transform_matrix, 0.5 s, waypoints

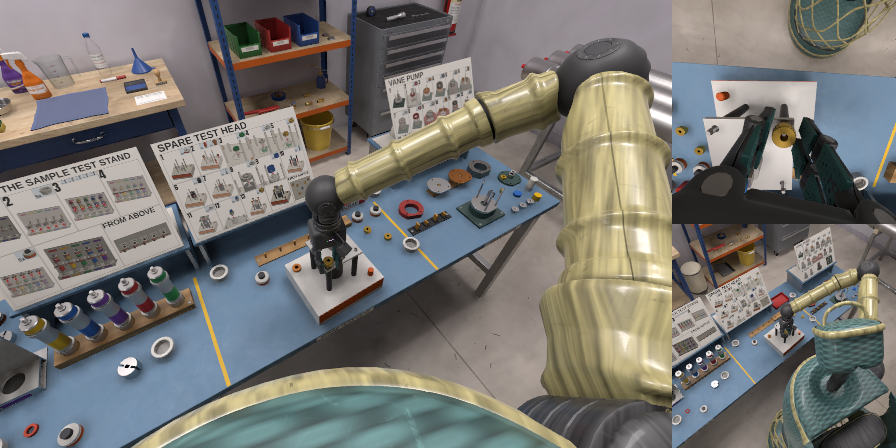R 593 -138 207, 0 0 -100, -2 100 0, 34. Head -16 48. Camera 126 -23 884, 64 -19 -74, -28 -96 0
matrix: -1.000 -0.016 -0.003 0.593 -0.016 1.000 -0.004 -0.138 0.003 -0.004 -1.000 0.207; gripper: 0.034
head: -0.284 0.837

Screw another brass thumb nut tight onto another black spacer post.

matrix: -0.998 -0.056 -0.003 0.593 -0.056 0.998 -0.003 -0.138 0.004 -0.003 -1.000 0.207; gripper: 0.013
